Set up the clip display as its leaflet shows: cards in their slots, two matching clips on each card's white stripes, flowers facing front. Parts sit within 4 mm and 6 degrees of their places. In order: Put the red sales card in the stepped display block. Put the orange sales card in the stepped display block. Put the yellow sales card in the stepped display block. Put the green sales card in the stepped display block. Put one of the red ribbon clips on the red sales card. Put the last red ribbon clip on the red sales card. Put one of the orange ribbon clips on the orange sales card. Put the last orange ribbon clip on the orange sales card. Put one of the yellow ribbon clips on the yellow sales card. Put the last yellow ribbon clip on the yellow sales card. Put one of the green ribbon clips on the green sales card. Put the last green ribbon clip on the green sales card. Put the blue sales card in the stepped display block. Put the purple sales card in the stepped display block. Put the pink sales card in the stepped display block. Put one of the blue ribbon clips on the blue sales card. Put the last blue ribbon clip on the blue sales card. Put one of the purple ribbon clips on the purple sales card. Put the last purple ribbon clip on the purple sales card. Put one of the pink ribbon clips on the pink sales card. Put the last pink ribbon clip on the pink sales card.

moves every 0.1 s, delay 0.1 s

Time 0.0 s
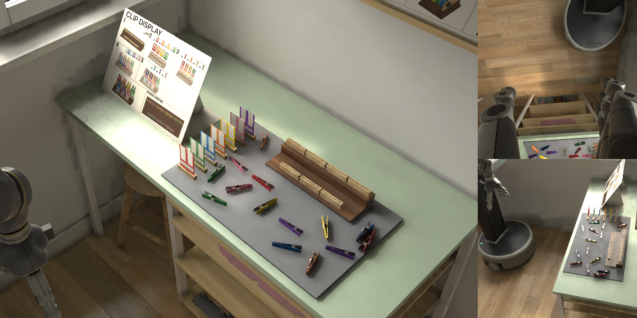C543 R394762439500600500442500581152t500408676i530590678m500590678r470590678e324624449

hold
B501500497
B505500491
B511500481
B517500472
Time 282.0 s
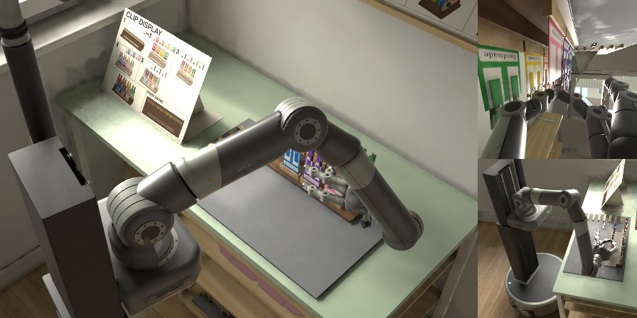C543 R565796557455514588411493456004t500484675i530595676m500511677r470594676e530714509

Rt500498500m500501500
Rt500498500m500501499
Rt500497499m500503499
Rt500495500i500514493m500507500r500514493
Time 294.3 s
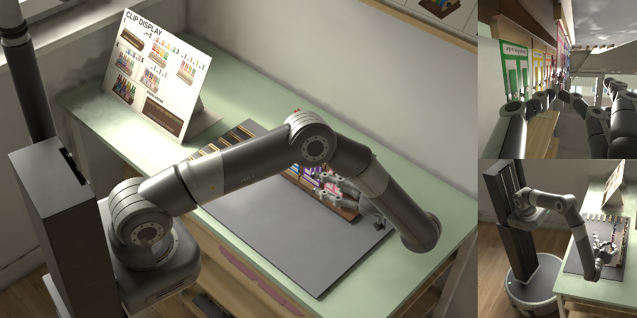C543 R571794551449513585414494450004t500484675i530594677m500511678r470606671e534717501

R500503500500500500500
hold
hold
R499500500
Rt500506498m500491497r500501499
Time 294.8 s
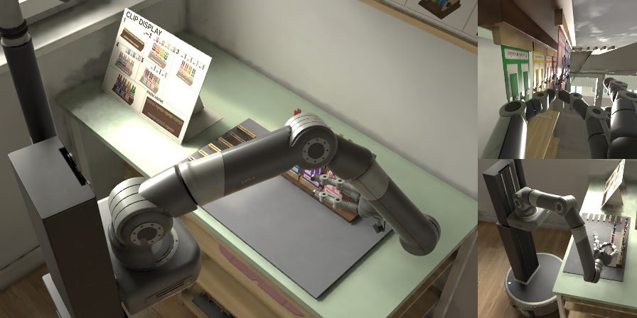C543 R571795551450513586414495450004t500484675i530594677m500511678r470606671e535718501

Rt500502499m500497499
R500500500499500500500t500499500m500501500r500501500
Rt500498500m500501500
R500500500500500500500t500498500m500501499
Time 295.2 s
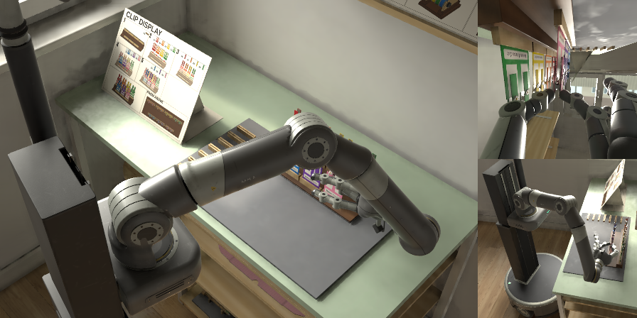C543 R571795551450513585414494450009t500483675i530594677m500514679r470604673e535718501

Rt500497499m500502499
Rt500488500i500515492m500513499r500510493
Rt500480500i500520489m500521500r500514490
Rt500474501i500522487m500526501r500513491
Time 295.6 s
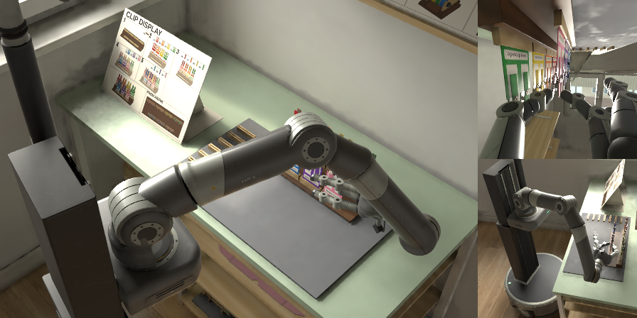C543 R571795551450513585414494450017t500478675i530597675m500518678r470608670e535718501

R501498498t500471500i500517488m500527500r500510492
R502495497501500499500t500471500i500511491m500527500r500506495
R501490496501499496500t500481500i500507494
R499487496501499491500
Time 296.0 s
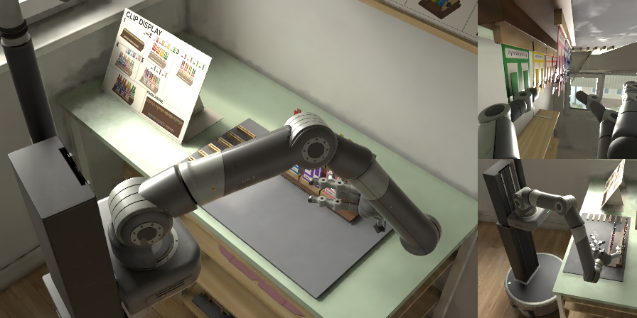C543 R571794551450513586414495450079t500447676i530621660m500550678r470622659e535718500

R494484500502497482500r500502498
R488484505503495475500
R485485508504493471500
R484486508504491469500r500503497
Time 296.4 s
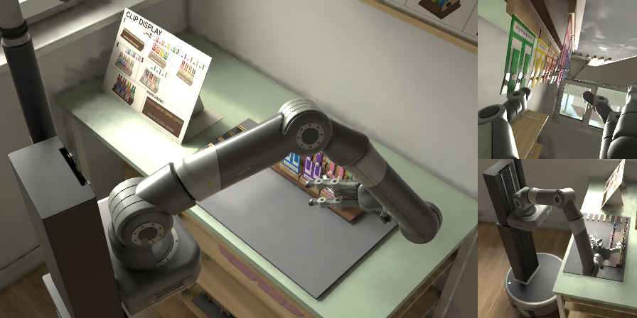C543 R569788551451523584417518447099t500438676i530625657m500560678r470623659e530706502

R485486508503489468500
R484486509503488469500
R484486509503487470500
R484486509502486471500
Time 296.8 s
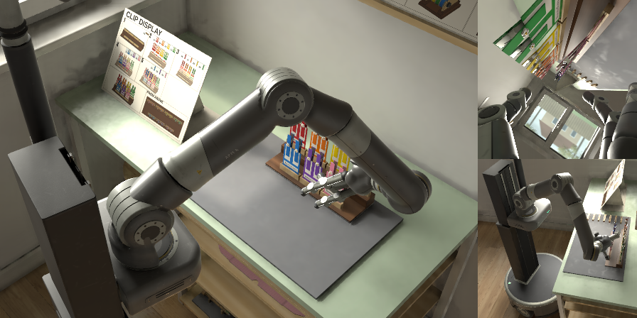C543 R562783554454541579445556438099t500438676i530625657m500560678r470622659e519690506

R484486509502484471500
R483486509501483472500
R483486509501482473500
R484486509501480473500
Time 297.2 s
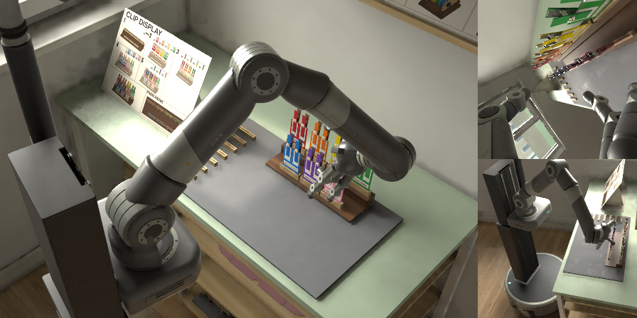C543 R555777558459558570490574433100t500437676i530625657m500560678r470622659e506676507

R484488509500479474500
R484489509499479475500
R483493509499477476500
R483497509499476477500
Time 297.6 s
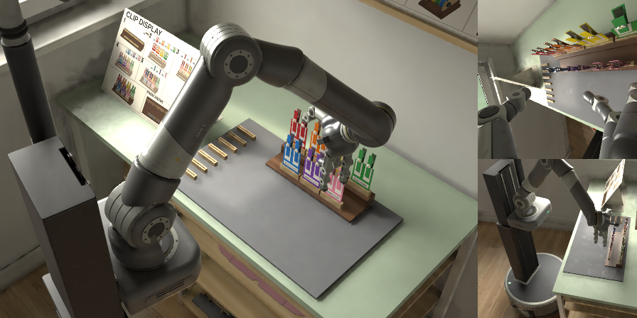C543 R548772562466574558540568439100t500437676i530625657m500560678r470622659e492665506

R484501509498476478500
R484503509497475479500
R483503510497474480500
R483503510496473482500
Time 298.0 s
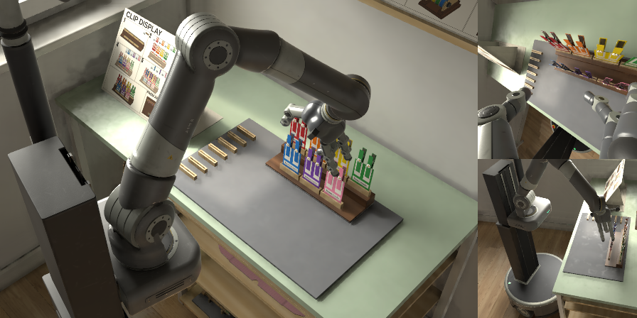C543 R541773566474585545580545461100t500437676i530625657m500560678r470622659e482660505

R483503510495472483500
R483504510495472483500
R484504510494472484500
R483503509493471486500e485499508
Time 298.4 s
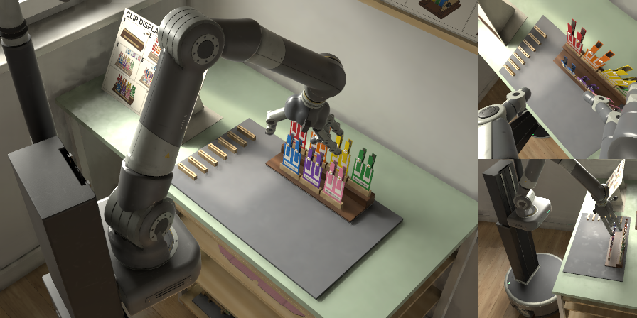C543 R534775570482594530598519498100t500437676i530625657m500560678r470622659e474657505

R484504509492470488500
R483504510491470489500
R484504510491471490500
R485504509492473491500
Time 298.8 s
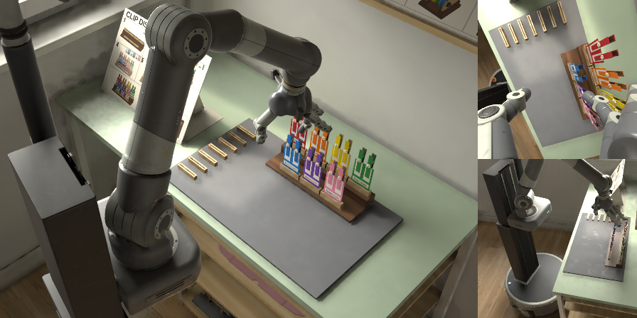C543 R527776574492599512591502541100t500437676i530625657m500560678r470622659e469657509

R489503506493480494500
R493502503495487497500
R497501502497494499500
R498500501499498500500
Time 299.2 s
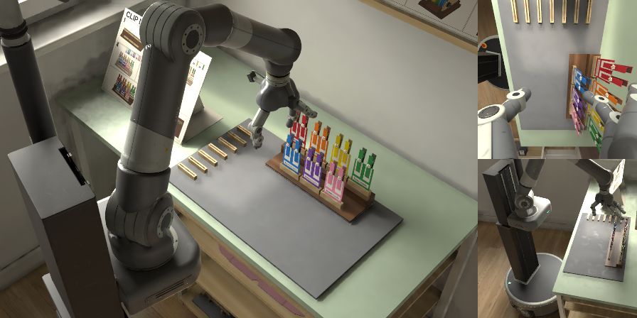C543 R522778576499600501573500568100t500437676i530625657m500560678r470622659e466658512

R499500500500499500500
hold
hold
hold
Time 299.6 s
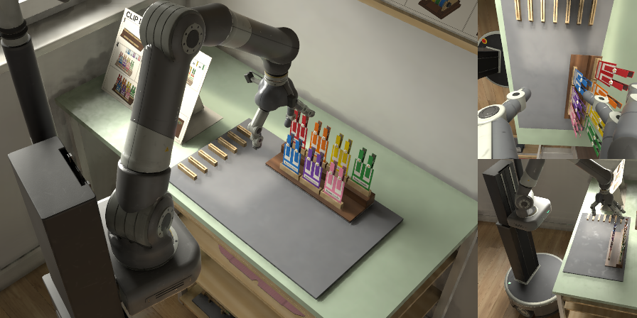C543 R522778576500600500572500570100t500437676i530625657m500560678r470622659e466658513

Rt500498500i500499501m500502500r500502498
Rt500491502i500491508m500509502r500494505
Rt500484503i500479515m500520502r500483512
Rt500476501i500471518m500520501r500475516
Rt500477497i500476513m500519498
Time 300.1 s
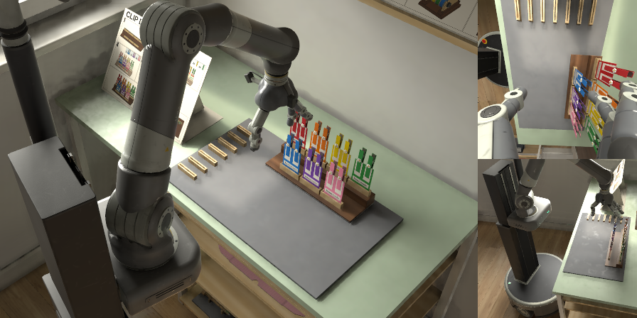C543 R522778576500600500572500570126t500426678i530611668m500575680r470609670e466658512

Rt500486497i500485507m500512498r500492503
Rt500493498
hold
hold
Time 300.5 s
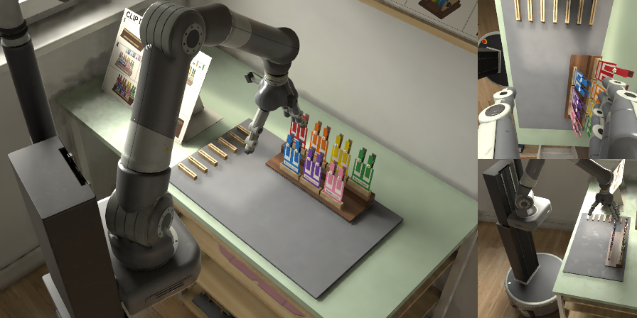C543 R522778576499600500572500570152t500408676i530591678m500591678r470589681e466658512

R506503506r500506496
R511509511r500506496
R510522509r500506496
R505532505500500499500r500506496
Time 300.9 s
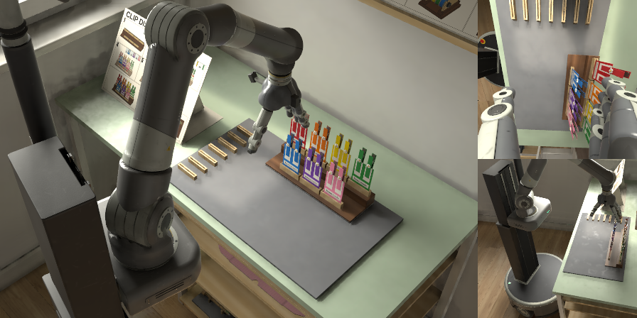C543 R525781579499600500572501570152t500407676i530591678m500591678r470589681e468660515

R502529501r500506496
R500521500r500506496
R500511500r500506496
R500505500r500506496
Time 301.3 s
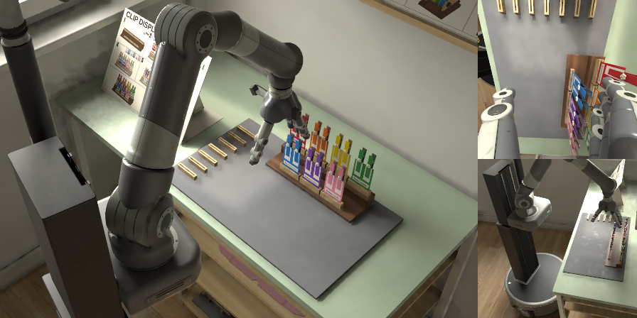C543 R525792580500600499572500570152t500407676i530591678m500591678r470589681e472664521

Rr500506496
Rr500506496
Rr500506496
R500500499r500506496
R499500499r500506496
R496500495r500506496
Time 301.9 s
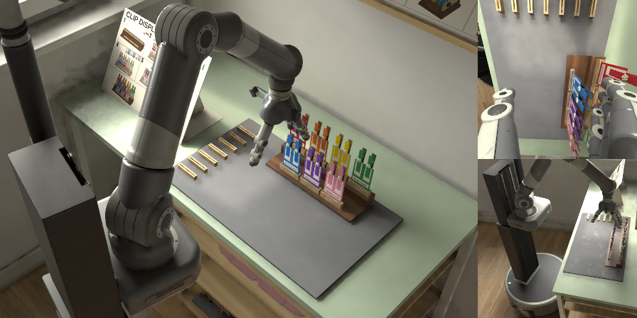C543 R525793580500600500572500570152t500407676i530591678m500591678r470589681e472664522

R492500492r500506496
R491500492r500506496
R493500493r500507496
R495500495r500507496
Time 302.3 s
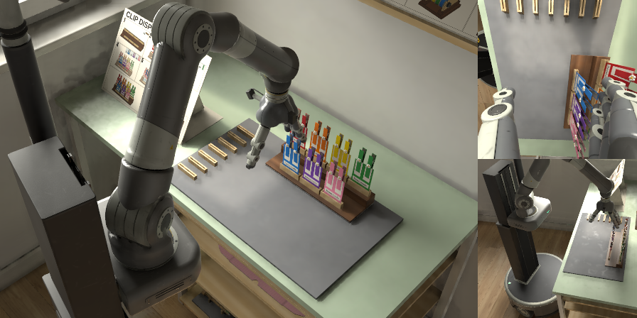C543 R522793577500600500572500570152t500407676i530591678m500591678r470588681e470663520

R498500495
R512500499
R528500500
R537501486
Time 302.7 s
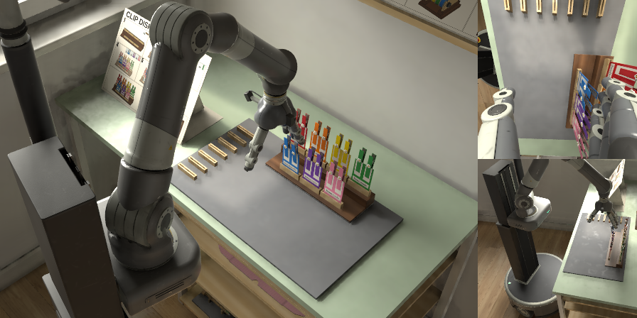C543 R523793576501600500572500570152t500407676i530591678m500591678r470589681e471662519

R536500470
R522499468
R507499477
R497500487r500506496
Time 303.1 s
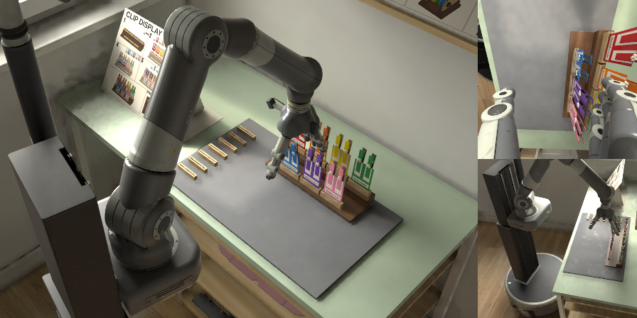C543 R537793566500600500572500570152t500407676i530591678m500591678r470589681e477663516

R495500493r500506496
R495500494r500506496
R497500496r500506496
R511500499r500507496
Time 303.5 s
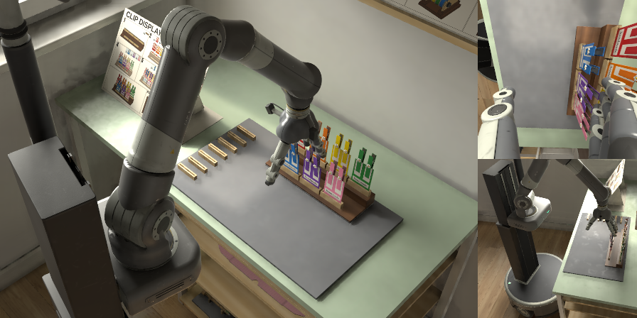C543 R535793562500600500572500570152t500407676i530591678m500591678r470589681e475661514

R528499499r500507496
R537500485
R536500470
R522500469
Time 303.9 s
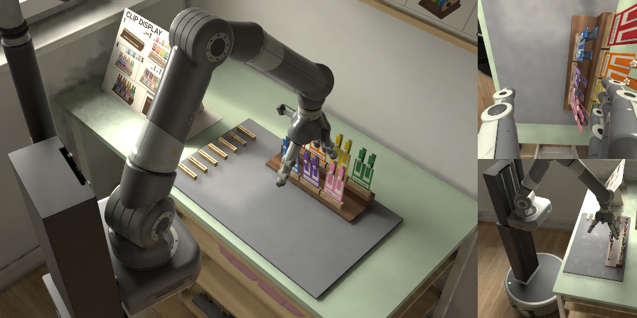C543 R545793559500600500572500570152t500407676i530591678m500591678r470589681e480663514

R507500478e500497494
R497500488
R495500493
R495500494
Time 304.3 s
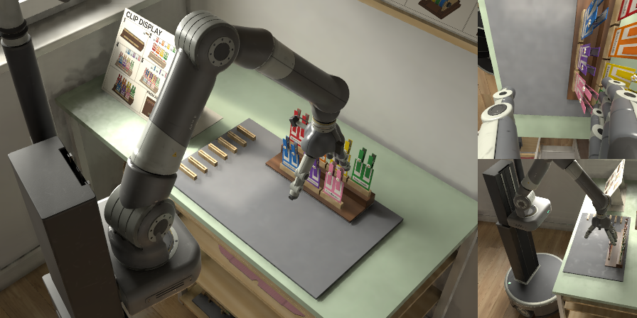C543 R550793549500600500572500570152t500407676i530591678m500591678r470589681e482663511

R495499495
R498493499
R502490502
R502493502r500506496
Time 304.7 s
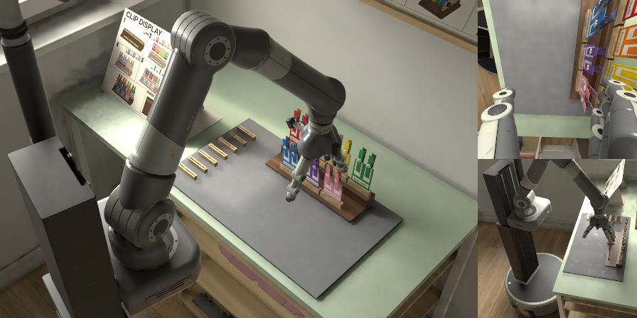C543 R549792547500600500572500570152t500407676i530591678m500591678r470589681e480661509

R501497501r500506496
Rr500506496
Rr500506496
R500498500r500507496
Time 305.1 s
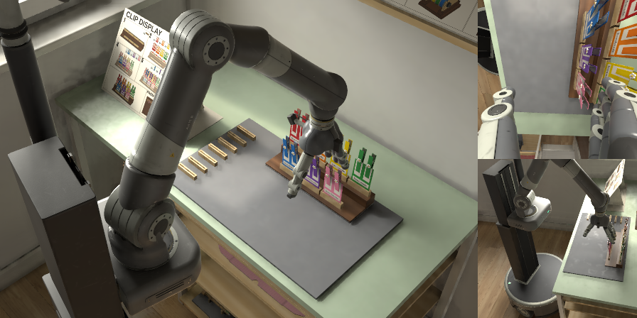C543 R549790548500600500572500570152t500407676i530591678m500591678r470589681e480661509

R500488500r500507496
R502478500
R513475501
R526479503
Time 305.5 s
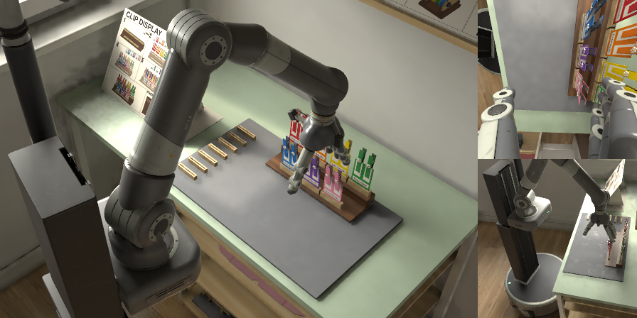C543 R550785548501600500572500570152t500407676i530591678m500591678r470589681e478659507

R541489505r500506496
R549497506r500506496
R549502506r500506496
R543506505r500506496
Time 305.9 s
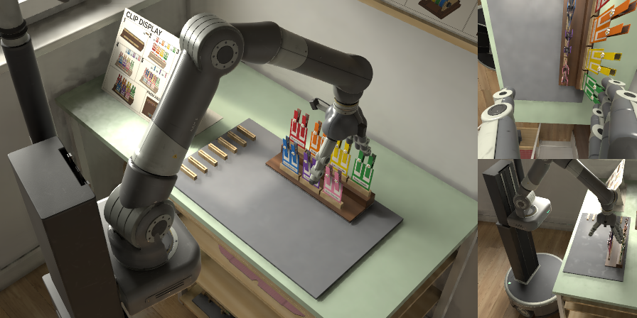C543 R566779550500600500572500570152t500407676i530591678m500591678r470589681e487665511

R526513503r500507496
R509517502
R501513501
R499506500
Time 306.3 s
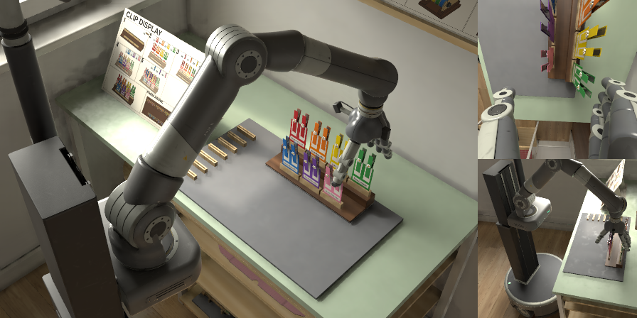C543 R578784551499600500572501570152t500407676i530591678m500591678r470589681e496673514

Rr500506496
R500500500500500500500r500506496
Rr500506496
Rr500506496
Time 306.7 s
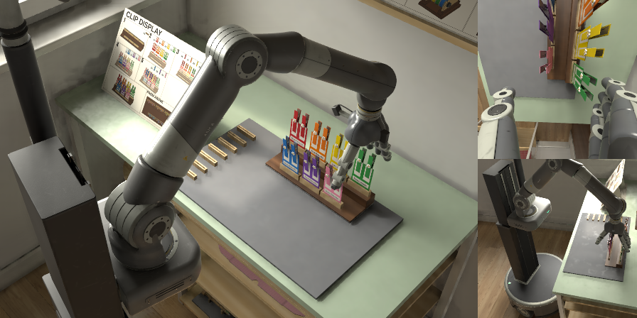C543 R578785551500600500572500570152t500407676i530591678m500591678r470589681e497673515

R499500499r500507496
R495499495
R492499492
R491499492
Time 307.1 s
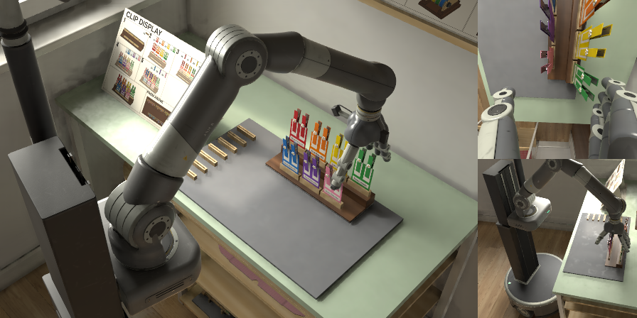C543 R577785550500600500572500570152t500407676i530591678m500591678r470589681e496672514

R493500494
R495500495
R496500497r500506496
R499500511r500506496
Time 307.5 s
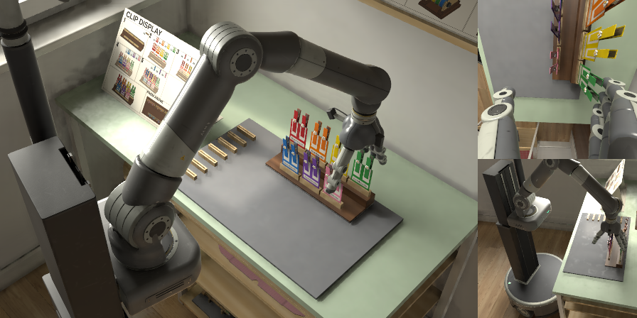C543 R574785547500600500572500570152t500407676i530591678m500591678r470589681e494670512

R500500528r500506496
R486500538r500507496
R471500537
R470499522
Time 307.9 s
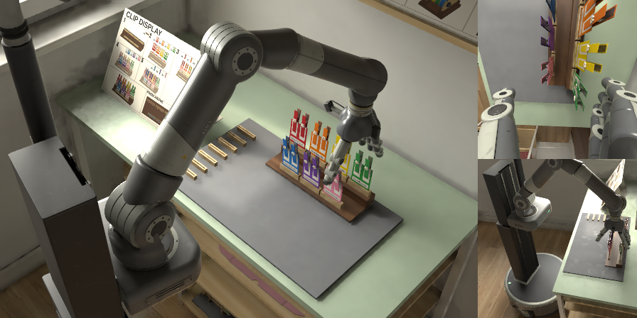C543 R571786557499600500572501570152t500407676i530591678m500591678r470588681e493672516

R478500507
R487500498
R492499495r500506496
R494500494r500506496
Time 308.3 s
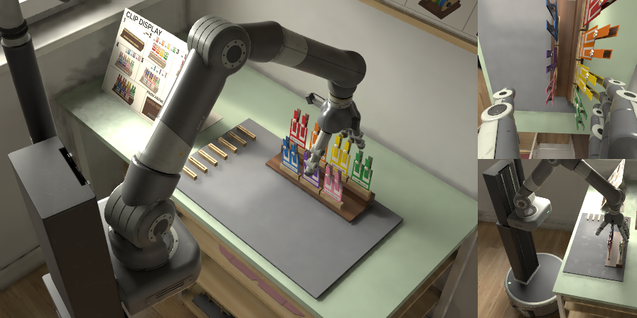C543 R561785563500600500572500570152t500407676i530591678m500591678r470589681e487668517

R496500497r500506496
R499500512r500506496
R500500528r500507496
R486501537r500507496
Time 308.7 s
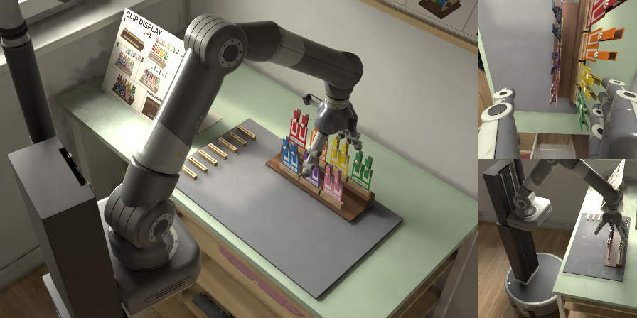C543 R560785563500600500572500569152t500407676i530591678m500591678r470588681e487668517

R471501537e485502516
R469499523
R478499507
R488500497
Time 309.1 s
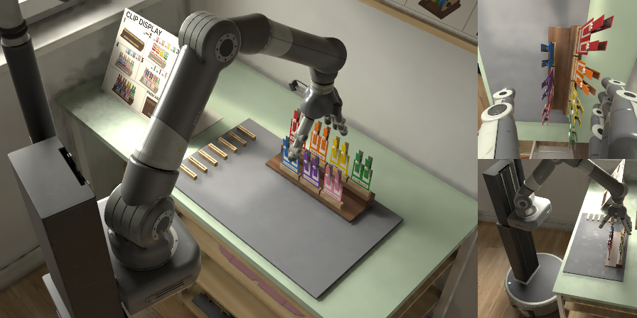C543 R550785578500600499572500570152t500407676i530591678m500591678r470589681e482670523

R493500494
R494500495
R495499497
R500499511
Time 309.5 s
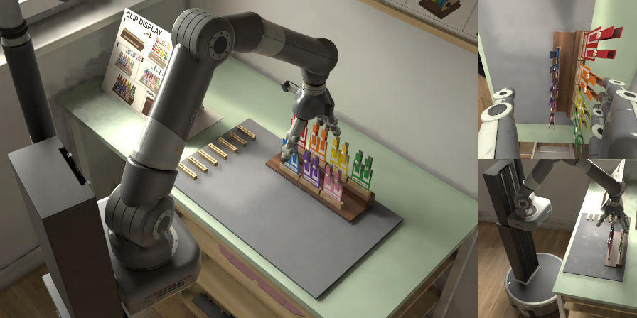C543 R546785576500600500572500570152t500407676i530591678m500591678r470589681e480667521

R501500528
R486502538
R471501537
R469499523
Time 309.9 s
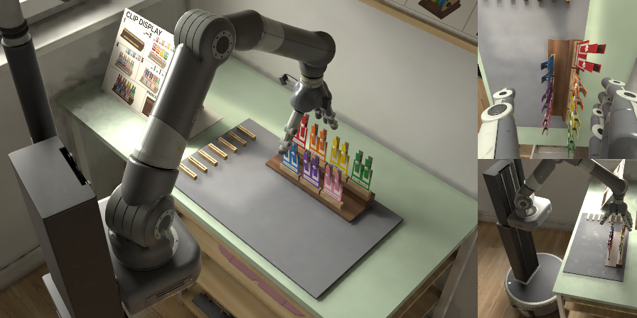C543 R544786586499600499572501570152t500407676i530591678m500591678r470589681e480670526

R478499507
R487500497
R492500495
R494500495
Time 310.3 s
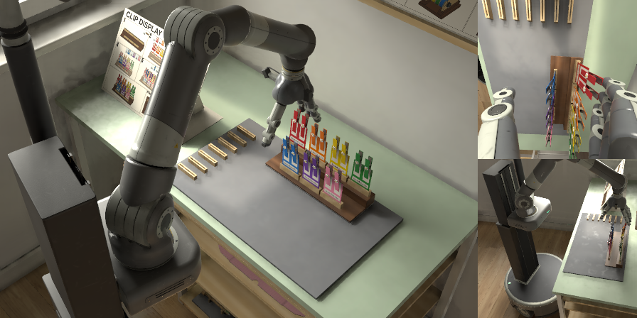C543 R533785591500600500572500570152t500407676i530591678m500591678r470589681e475669527

R495499495
R499493498
R502489501
R503493502
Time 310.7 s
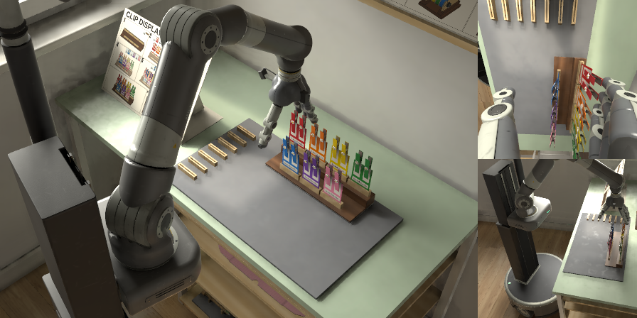C543 R531784590500600500572500570152t500407676i530591678m500591678r470589681e474667526

hold
R500500500
hold
R500498500
